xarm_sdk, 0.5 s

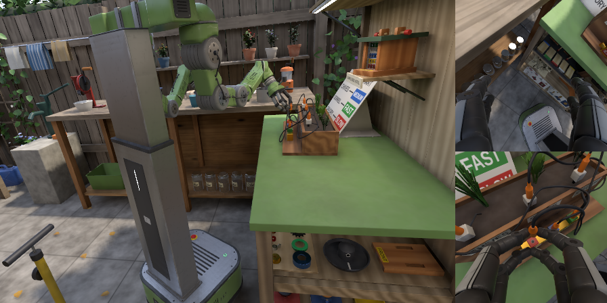R 568 -285 131, -4 -63 -77, -100 6 1, 8, tips 18 -8 146, 18 16 147, -18 4 145, -18 -6 145. L 551 223 127, 37 -46 -80, -39 -86 32, 126, tips 18 74 147, 18 -74 147, -18 -74 147, -18 74 147. Base. Camera -602 -886 451, 69 61 -38, 63 -77 -9
right.set_servo_cartesian([568.4, -285.1, 131.4, 179.5, -39.2, -93.1])
right.set_gripper_position(54)
right.move_thumb(18.2, -8.1, 146.1)
right.move_index(18.4, 15.9, 146.6)
right.move_middle(-18.4, 4.2, 145.0)
right.move_ring(-18.4, -5.7, 145.1)
left.set_servo_cartesian([551.2, 223.3, 127.1, 158.2, -29.9, -12.8])
left.set_gripper_position(850)
left.move_thumb(18.4, 74.0, 146.6)
left.move_index(18.4, -74.1, 146.5)
left.move_middle(-18.4, -74.1, 146.5)
left.move_ring(-18.4, 74.1, 146.5)
base.move(0.0, 0.0, 0.0)

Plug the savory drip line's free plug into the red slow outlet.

right.set_servo_cartesian([572.2, -284.3, 108.6, 180.6, -38.7, -93.3])
right.set_gripper_position(0)
right.move_thumb(18.2, 0.9, 142.1)
right.move_index(17.4, 0.0, 140.6)
right.move_middle(-18.4, -5.7, 140.0)
right.move_ring(-18.4, 5.2, 140.1)
left.set_servo_cartesian([550.6, 223.2, 127.5, 158.2, -29.9, -12.8])
base.move(-0.2, -0.1, 0.0)
